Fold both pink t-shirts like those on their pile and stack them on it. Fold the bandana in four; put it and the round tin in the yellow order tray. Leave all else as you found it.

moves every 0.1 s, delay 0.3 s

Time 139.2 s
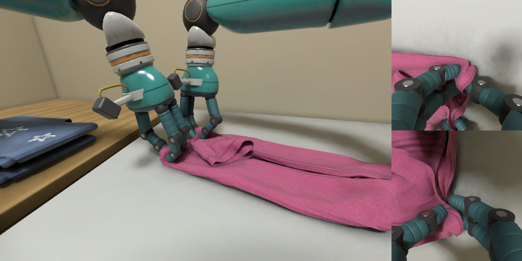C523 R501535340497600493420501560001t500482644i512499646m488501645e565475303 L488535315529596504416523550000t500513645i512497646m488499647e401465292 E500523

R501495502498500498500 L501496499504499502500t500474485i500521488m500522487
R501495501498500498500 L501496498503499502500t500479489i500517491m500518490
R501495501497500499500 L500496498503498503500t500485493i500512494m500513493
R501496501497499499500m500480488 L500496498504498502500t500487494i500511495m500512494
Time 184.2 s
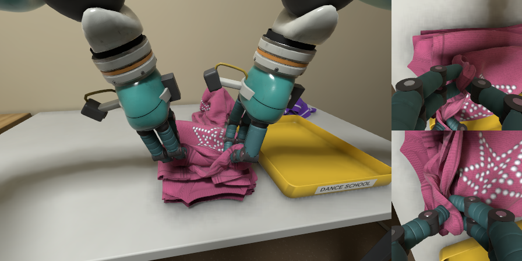C529 R518539313481596521504479598000t500485643i512498646m488500645e602478288 L490540309524593527492475596000t500513645i512499646m488499647e407475270 E491529

R501502497497501500500 L500502499497502499500
R501503498497501500500 L500503498497501499500
R500502498
R500501499499501500500 L500501500
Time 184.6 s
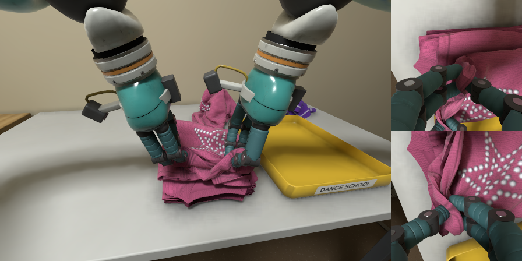C529 R518540311482597517506484598000t500485643i512498646m488500645e602478288 L491541308525594522494479598000t500513645i512499646m488499647e407474270 E491529

hold
hold
hold
hold
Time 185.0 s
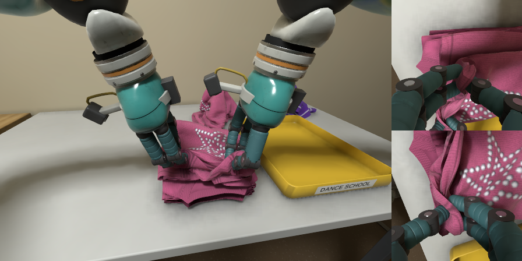C529 R518540310482597515507486599000t500485643i512498646m488500645e601479288 L491541307526595520494481598000t500513645i512499646m488499647e407475270 E491529

hold
R501500499t500521489i500482489m500484490 L499500499t500474485i500519488m500521487
R501500498t500509496i500499496m500499497 L499500498t500489493i500503495m500504495
R502500497t500494501i500520500m500519501 L499500498t500508500i500482500m500482500
R502500497t500486503i500522501m500523502 L499500497t500516501i500478500m500476500
R501499498t500484503i500528501m500527502 L500500497t500519502i500473501m500474500
R501499498i500518501m500517501 L501500497t500513501i500484501m500484500
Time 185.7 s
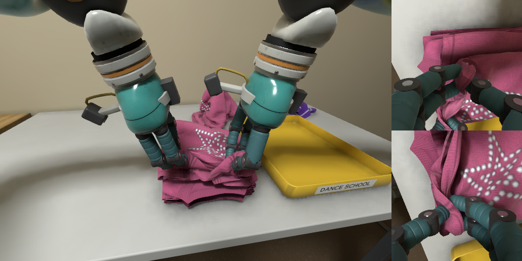C529 R518540309482597515507486599000t500485643i512501645m488502645e602479288 L491541307526595520494481598000t500512644i512497645m488497646e407475270 E491529

R501499498t500497500i500509500m500508500 L500500497t500505500i500493500m500493500
R501500498i500502500m500501500 L500500497t500500501i500499500m500499500
R500500497 L500500497t500499500
R501500497 L500500497t500494499i500504500m500504500
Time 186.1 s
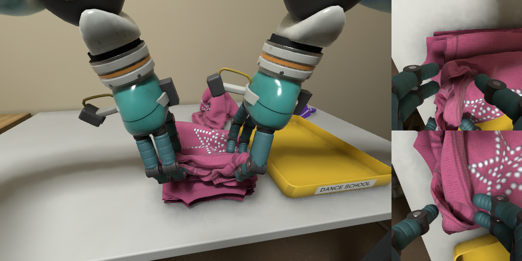C529 R519540308483597515507486599041t500470646i512528646m488528647e603479288 L491541305526595520494481598041t500530645i512472646m488472646e406475270 E491529

R501500498 L500500497t500499499i500501500m500501500
R501500498 L500500497t500501500
R501500497 L499500497
L499499498i500499500
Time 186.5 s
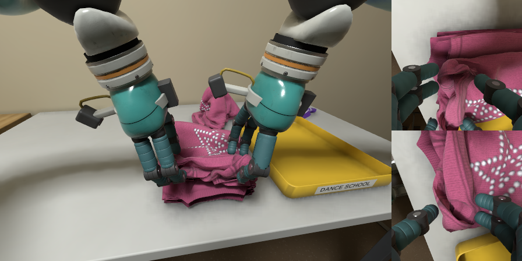C529 R519540307482597515507486599041t500471645i512529646m488528647e603479287 L490541304526595520494481598037t500527645i512473646m488473646e406475270 E491529

R501500499
L500500500
hold
hold
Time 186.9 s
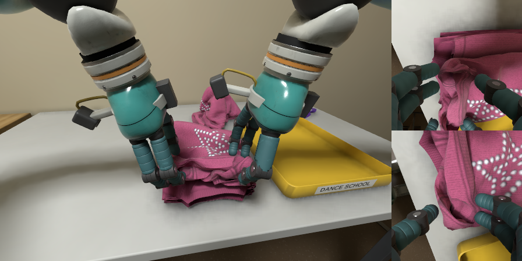C529 R520540306482597515507486599041t500471645i512529646m488528647e604479287 L490541303526595520494481598039t500529645i512473646m488473646e405475269 E491529

R499500499 L500500499499500500500
R499500499499499499500 L501501499
R499500498498499499500 L501501499498500500500
R500501498498499500500 L501501498498499499500
R499501497497499500500 L501501498498499499500
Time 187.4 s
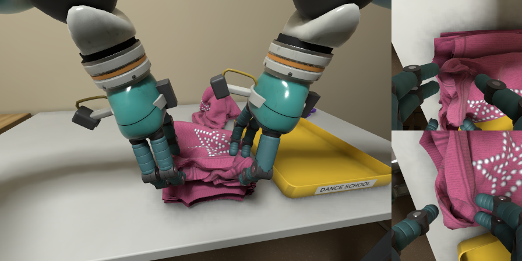C529 R520540306482597515507486599041t500471645i512529646m488528647e604479287 L490541303526595520494481598040t500529645i512472646m488473646e405475269 E491529

R499501496497499499500 L501501497497499499500
R499501496497499499500 L501501496496499499500
R500502494496499499500 L502502494496499498500
R500502493496498499500 L502502493496499498500
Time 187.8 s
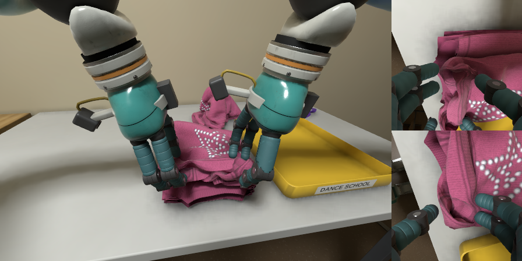C529 R519541305483598511505489599041t500471645i512529646m488528647e603479287 L491541302526595517493484598040t500529645i512472646m488473646e406476269 E491529

R500502492496498500500 L502501493496499499500
R500501492496499500500 L501501493496499499500
R501501492497499499500 L501501492496499498500
R502501490498499499500 L501501490
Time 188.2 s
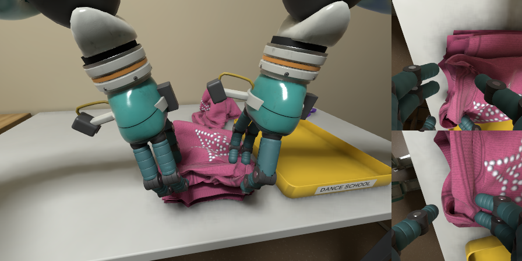C529 R519541302484599506503494600041t500471645i512529646m488528647e602479288 L491542300528595512491490599040t500529645i512472646m488473646e405477269 E491529

R502500488 L502501489
R503500486 L502501487
R502501484 L502501485
R502501484 L502501485
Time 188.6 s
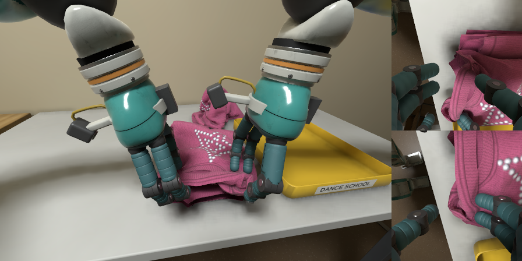C529 R520542298485599501501499600041t500471645i512529646m488528647e602480288 L492542296530595508490495599040t500529645i512472646m488473646e405478269 E491529

R502501485 L502501485
R502500488 L502500486e500498500
R502500490 L502500488
R503499492 L501499491
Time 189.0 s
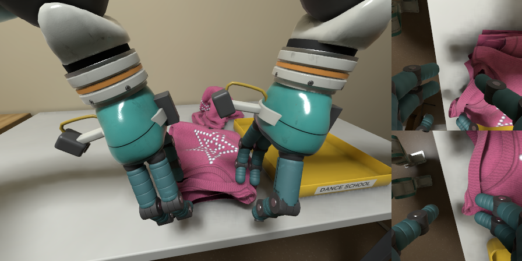C529 R521542292485599501501499600041t500471645i512529646m488528647e604480287 L493543290530595508490495599040t500529645i512472646m488473646e404478268 E491529

R504498494 L499499493
R505495496 L496495495
R507492497 L494492495
R508491499 L494491496
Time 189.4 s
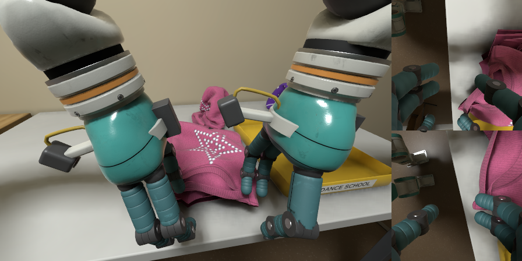C529 R522542287485599501501499600041t500471645i512529646m488528647e605480286 L494543284530595508490495599040t500529645i512472646m488473646e404478268 E491529

R508491499 L493491496
R507492499 L494492497
R507492501 L494492498
R505494501 L495494499
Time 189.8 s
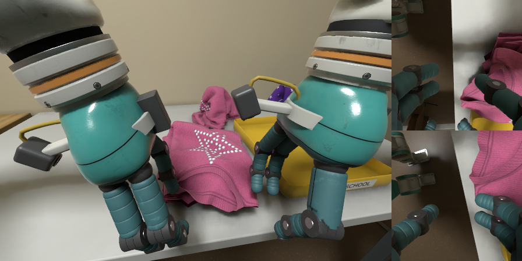C529 R525539286485599501502499600041t500471645i512529646m488528647e608478284 L492540282530595508490495599040t500529645i512472646m488473646e401476267 E491529

R504496500 L496495500
R502498500
L499499500
hold
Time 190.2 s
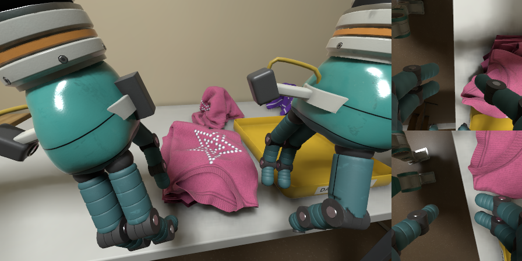C529 R527536286485599501501499600041t500471645i512529646m488528647e611475283 L489537281530595508490495599040t500529645i512472646m488473646e399474265 E491529

hold
R501493503t500504500i500496500m500495500 L495494501500499501500t500502500i500497500m500497500
R502486507500499499500t500505500i500495500 L489487502499499502500
R501481512500498498500m500495500e497484504 L484480504499500504500t500502500
R500480517500497497500t500505500i500495500m500495500 L480477506499499505500
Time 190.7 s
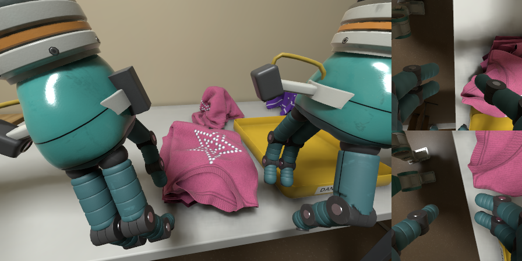C529 R528535286485599501501499600041t500471645i512529646m488528647e611475282 L489536281530595508490495599040t500529645i512472646m488473646e398474265 E491529

R499485522500497497500t500503499i500498499m500497499 L480477511498499505500
R497491525500497497500t500512496i500491497m500490497 L481478515498499506500
R495495527500496497500t500503499i500498499m500497499 L482481520498499507500
R493497530500496497500t500509497i500493498m500493498 L483482524498499507500
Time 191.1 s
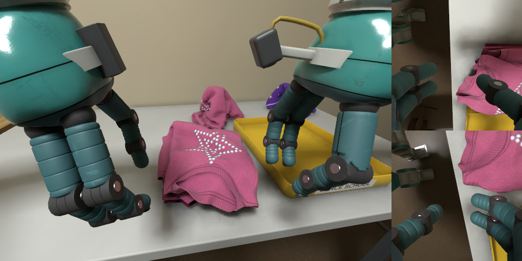C529 R528528291488599501499499600030t500476645i512524646m488523647e610469284 L482528283525597507489496599044t500531645i512470646m488470646e395467263 E491529

R491498532500497497500t500495503i500502502m500504502 L484484529498498506500e506484504
R490498534500497497500t500495502 L484485533498498506500
R489498536500496497500 L484487538498499506500
R487499537501496497500 L486489540499499506500
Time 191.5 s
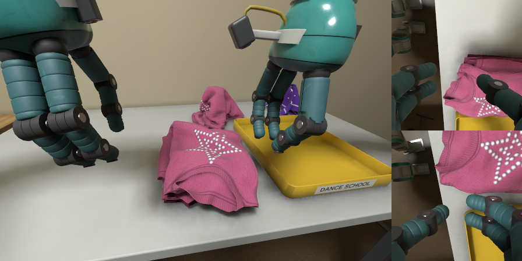C529 R526525303492600500493500600017t500483643i512518645m488516645e604468288 L473520291516599504487498599044t500531645i512470646m488470646e395460263 E491529

R486500537501497497500m500501500 L488492541499499506500
R486500534501498498500 L491495539499499506500
R489500527501498498500 L494497532499499505500
R492500519 L496498523500499503500
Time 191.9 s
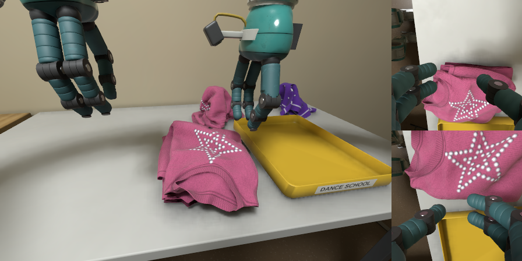C529 R522524318497600499488500599024t500479645i512520646m488520647e594468293 L466514307507600502486499599044t500531645i512470646m488470646e400455266 E491529

R495499510501499499500 L498500512
L499501504
hold
L500500500
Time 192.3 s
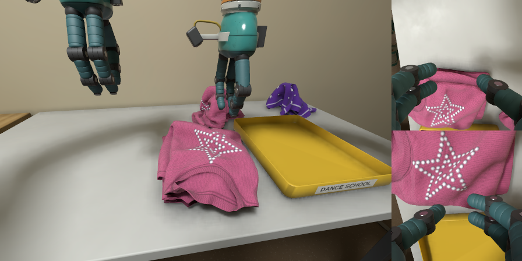C529 R517524330500600499485501599025t500478645i512520646m488520647e583468297 L463512321501600499484501599045t500531645i512470646m488470646e408454271 E491529

R500501500
R500504502
R499507503
R499510504e497501500
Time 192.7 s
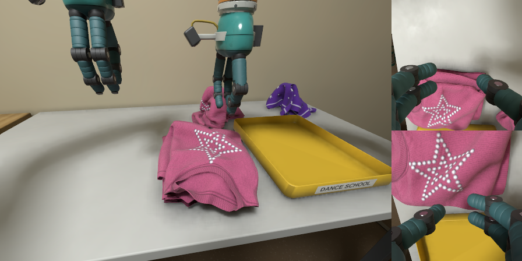C529 R516523331500600500485500599025t500478645i512520646m488521647e582468297 L463512323500600500484500599045t500531645i512470646m488470646e409455272 E491529

R499512506
R499514506
R499517505
R499516505 L500500500
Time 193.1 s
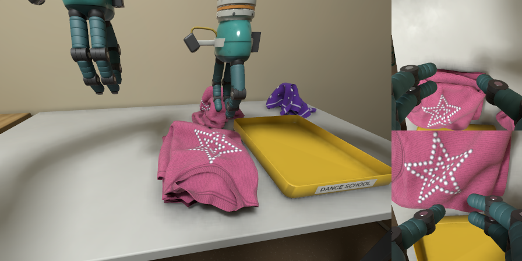C529 R516527332500600500485500599025t500478645i512520646m488521647e582469297 L463512323500600500484500599045t500531645i512470646m488470646e409455271 E491529

R499516504
R499517503
R499517502
R500516502
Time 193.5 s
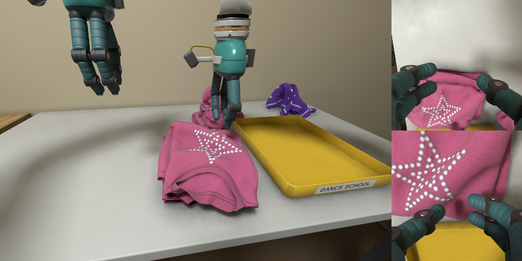C529 R516533335501600500485500599025t500478645i512520646m488521647e580472297 L463513322500600500484500599045t500531645i512470646m488470646e409455271 E491529

R500515501
R500512501
R500508500
R500504500
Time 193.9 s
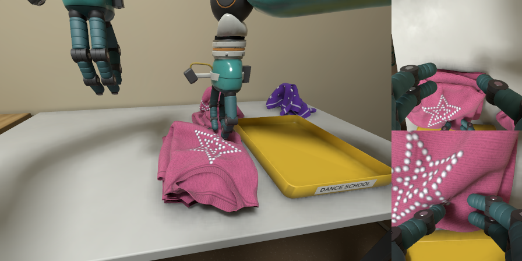C529 R515540336501600500485500599025t500478645i512520646m488521647e578476297 L463512322500600500484500599045t500531645i512470646m488470646e409455271 E491529

hold
hold
Rt500500501
hold
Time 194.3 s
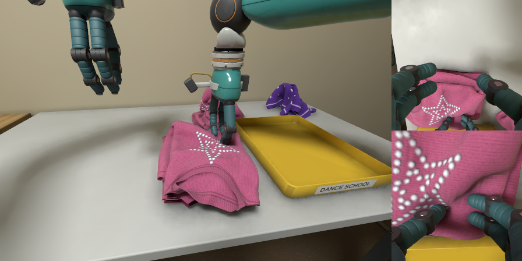C529 R515544336501600500485500599025t500478645i512520646m488520647e578478297 L463512322500600500484500599045t500531645i512470646m488470646e409455271 E491529

R500500502
R500501504
R499501505
R499501507
R499501508t500501499
R499501508
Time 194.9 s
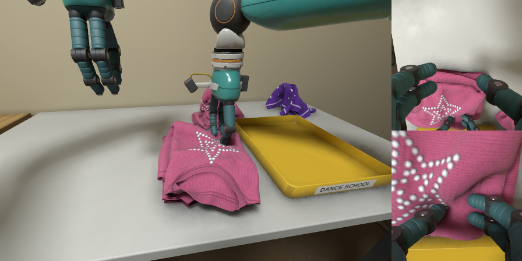C529 R515544337501600500485500599025t500478646i512520646m488520646e577478297 L463513322500600500484500599045t500531645i512470646m488470646e409455271 E491529

R500501508
R500501508m500502500
R499501508
R499501508
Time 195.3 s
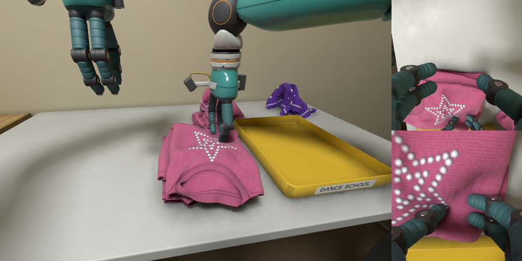C529 R515545340501600500485500599024t500478645i512520646m488520646e575478297 L463513322500600500484500599045t500531645i512470646m488470646e409455271 E491529

R500501506m500501501
R500500504
Rm500499500
Rm500499500
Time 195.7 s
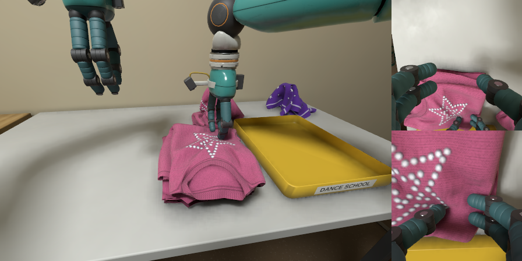C529 R515545343501600500485500599025t500478645i512520646m488521646e573479298 L463513322500600500484500599045t500531645i512470646m488470646e409455271 E491529

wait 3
R500494501t500493500i500507500m500507500
R500487502t500482500i500516500m500515500
R500479503t500480500i500517500m500517500
R500475503t500488500
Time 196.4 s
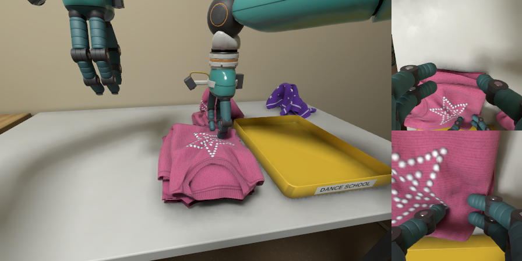C529 R515545344501600500485500599025t500478645i512520646m488520647e572479298 L463512322500600500484500599045t500531645i512470646m488470646e409455271 E491529

R500473504t500496500e499483502
R500472505
R500472506t500501500
R500473506
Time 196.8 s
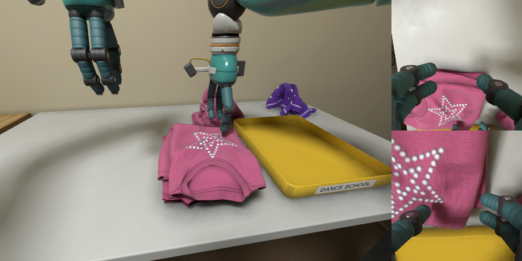C529 R515537345500600500485500599058t500460645i512536647m488536647e572475298 L463512322500600500484500599045t500531645i512470646m488470646e409455271 E491529

R500478505
R500485504
R500492503
hold
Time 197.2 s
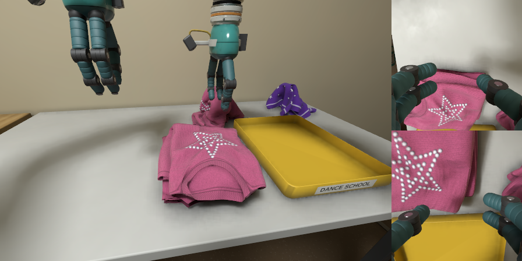C529 R515524347500600500485500599060t500460645i512538646m488538647e571468299 L463512322500600500484500599045t500531645i512470646m488470646e409455271 E491529

hold
hold
hold
R500499500500497500500 L499499501t500503500i500497500m500497500
